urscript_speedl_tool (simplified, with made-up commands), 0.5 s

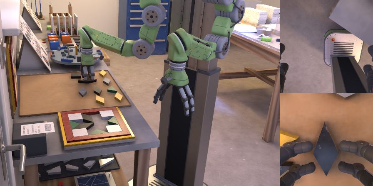R -253 661 1677, 0 100 0, 31 0 -95, 35, tips 19 -26 131, 18 26 131, -18 26 131, -18 -25 130. L 156 544 1153, 0 100 0, -76 0 65, 126, tips 18 74 147, 18 -74 147, -18 -74 147, -18 74 147. Base. Camera 682, 2 40 92, 100 -5 0

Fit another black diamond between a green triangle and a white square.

right: speedl(in_tool([-0.001, 0.000, 0.013, 0.00, 0.00, 0.00]), a=5)
right: rq_move(192)
right: set_thumb([0.000, 0.008, -0.002])
right: set_index([0.000, -0.006, -0.002])
right: set_middle([0.000, -0.006, -0.002])
right: set_ring([0.000, 0.006, -0.001])
left: speedl(in_tool([0.000, 0.000, 0.000, 0.00, 0.00, 0.00]), a=5)
left: rq_move(0)
left: set_thumb([0.000, 0.000, 0.000])
left: set_index([0.000, 0.000, 0.000])
left: set_middle([0.000, 0.000, 0.000])
left: set_ring([0.000, 0.000, 0.000])
set_base([0.000, 0.000, 0.000])
